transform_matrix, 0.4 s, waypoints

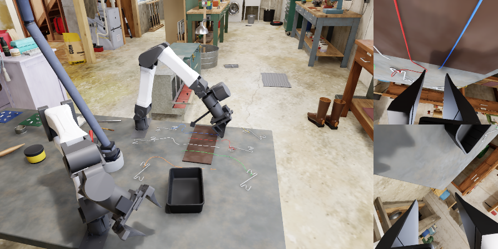R 240 -359 917, 76 -2 -65, 45 74 51, 75. L 460 217 820, 56 -12 -82, 17 98 -2, 40. Camera 381 -802 1459, -7 86 -50, 100 6 -3
right matrix: -0.467 0.446 0.764 0.240 0.674 0.739 -0.018 -0.359 -0.572 0.506 -0.646 0.917; gripper: 0.075
left matrix: -0.810 0.173 0.561 0.460 0.128 0.985 -0.119 0.217 -0.573 -0.025 -0.819 0.820; gripper: 0.040

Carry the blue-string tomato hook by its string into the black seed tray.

left matrix: -0.807 0.176 0.564 0.461 0.131 0.984 -0.120 0.217 -0.576 -0.023 -0.817 0.814
